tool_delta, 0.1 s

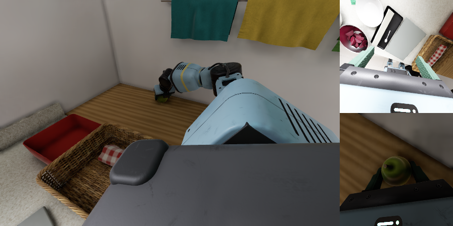R -46 463 802, -18 82 54, 95 -1 32, 68. L -420 35 -80, 0 100 1, 31 0 95, 110. Base. Head -72 36. Camera 1389, 0 59 81, 100 0 0

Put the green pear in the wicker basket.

R500500500500500500495 B500500500
